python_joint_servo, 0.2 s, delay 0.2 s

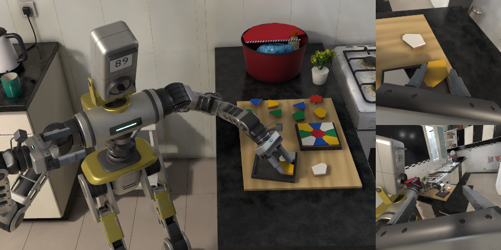R joints 65 49 -1 100 -41 88 -21, 334 -217 1315, -4 99 -9, 100 5 3, 110. L joints -37 41 43 129 -144 66 28, 346 506 889, 66 32 -69, 44 -90 0, 53. Torso joints 380. Base. Camera 1400 -375 2131, -72 34 -61, 47 88 -7
right.servo_j([1.126, 0.860, -0.009, 1.740, -0.709, 1.539, -0.371])
right.gripper.move(0.110)
left.servo_j([-0.650, 0.719, 0.747, 2.251, -2.518, 1.151, 0.489])
left.gripper.move(0.053)
torso.move(0.380)
base.move(0.000, 0.000, 0.000)

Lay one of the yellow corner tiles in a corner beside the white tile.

left.servo_j([-0.651, 0.702, 0.723, 2.236, -2.540, 1.124, 0.483])
left.gripper.move(0.041)
